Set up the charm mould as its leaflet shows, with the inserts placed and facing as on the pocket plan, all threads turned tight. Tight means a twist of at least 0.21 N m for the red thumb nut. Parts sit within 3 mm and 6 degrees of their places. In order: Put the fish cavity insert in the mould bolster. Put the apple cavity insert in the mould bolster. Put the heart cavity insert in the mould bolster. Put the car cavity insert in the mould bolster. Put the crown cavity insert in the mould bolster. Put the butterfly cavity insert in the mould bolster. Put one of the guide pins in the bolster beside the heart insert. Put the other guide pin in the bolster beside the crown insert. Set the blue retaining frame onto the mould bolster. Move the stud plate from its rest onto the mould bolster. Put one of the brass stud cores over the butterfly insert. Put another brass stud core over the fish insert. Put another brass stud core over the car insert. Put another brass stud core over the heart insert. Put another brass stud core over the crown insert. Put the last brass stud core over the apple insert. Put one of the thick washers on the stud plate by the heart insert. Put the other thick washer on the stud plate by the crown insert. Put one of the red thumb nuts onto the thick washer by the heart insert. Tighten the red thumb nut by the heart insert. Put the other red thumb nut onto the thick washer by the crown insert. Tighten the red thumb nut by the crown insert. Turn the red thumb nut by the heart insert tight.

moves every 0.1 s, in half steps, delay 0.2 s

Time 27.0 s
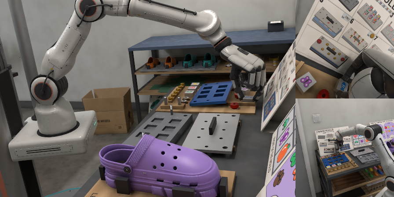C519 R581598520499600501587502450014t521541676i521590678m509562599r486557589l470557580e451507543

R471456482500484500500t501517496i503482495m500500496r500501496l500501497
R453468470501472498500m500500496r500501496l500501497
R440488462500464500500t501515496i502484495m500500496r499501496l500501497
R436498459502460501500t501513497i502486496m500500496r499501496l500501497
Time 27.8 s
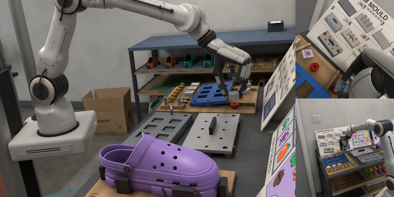C519 R564590509499600500599501486015t521540676i522590678m509563590r486558580l469559573e436498538

R434500457502458501500t502519495i502482494
R428500455503456503500t502518495i503482495
R422498450503452503500
R416498448503448503500r499501500
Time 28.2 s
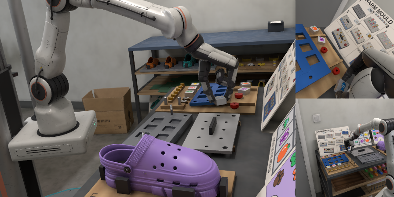C519 R550590500499600500598501517015t521541676i521590678m509564589r486560580l469559572e430496534

R412500447503444503500
R411500444503444503500t502516496i502483495
R410498443502444504500
R411500444501444506500
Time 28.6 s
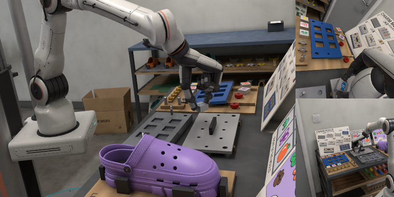C519 R530589488501600500581499558015t521541676i522590678m509564589r485561580l469559572e427497526

R416500448502448507500t501515496i502484495m500500499
R428502455502454507500
R442502464503460505500
R461514479502474507500t501517496i502484495
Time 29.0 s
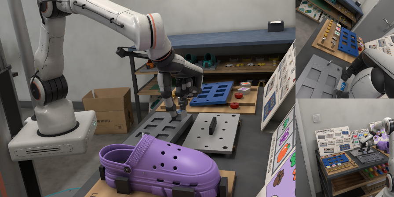C519 R514589478501600500556500583015t522541676i522590678m509564589r485561580l469559572e427499519

R480530489i502483495
R493526499
R497512500500500503500
hold
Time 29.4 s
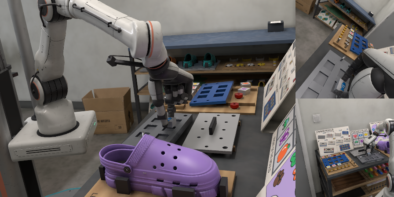C519 R507593474499600501543500590015t521540676i522590678m509564588r485561580l469559572e430502514

hold
hold
Rt501516496i502484496
R497498503
hold
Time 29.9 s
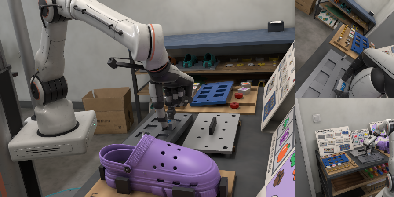C519 R507594474499600501543500590015t521540676i521590678m509564588r485561580l469559572e430502514

R497498503t501514497i502486496
Rt501512497i502487496
Rt501511498i502488497
Ri502489497
